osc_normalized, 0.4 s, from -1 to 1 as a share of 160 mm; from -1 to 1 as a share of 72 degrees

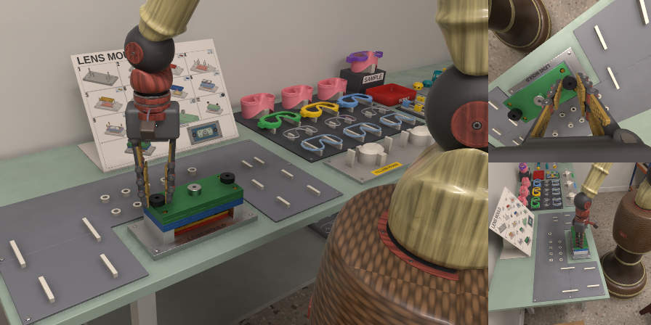R 537 -58 103, 0 0 -100, 88 48 0, 30. Base. Camera 108 604 573, 32 -83 -46, -93 -38 4

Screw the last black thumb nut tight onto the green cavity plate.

[-0.008, 0.002, -0.007, -0.002, 0.000, -0.655, 0.76, 0.000, 0.000, 0.000]
